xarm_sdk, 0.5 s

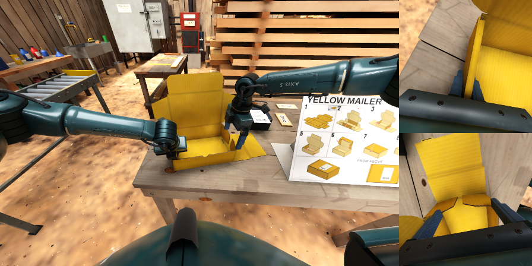R 496 -174 87, 0 6 -100, -99 -13 -1, 109. L 485 68 19, 43 2 -90, 9 -100 1, 13. Base. Camera 109 -7 450, 75 -6 -66, -9 -100 0
right.set_servo_cartesian([496.4, -174.2, 86.6, -179.3, 3.5, -82.5])
right.set_gripper_position(843)
left.set_servo_cartesian([484.6, 68.3, 19.4, 179.1, -25.6, 5.3])
left.set_gripper_position(103)
base.move(0.0, 0.0, 0.0)

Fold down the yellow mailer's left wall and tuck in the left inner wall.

right.set_servo_cartesian([497.2, -174.5, 80.9, -179.9, 3.4, -82.5])
right.set_gripper_position(850)
left.set_servo_cartesian([486.5, 73.6, 13.2, 180.2, -27.6, 4.8])
left.set_gripper_position(99)
base.move(0.0, -0.1, 0.0)
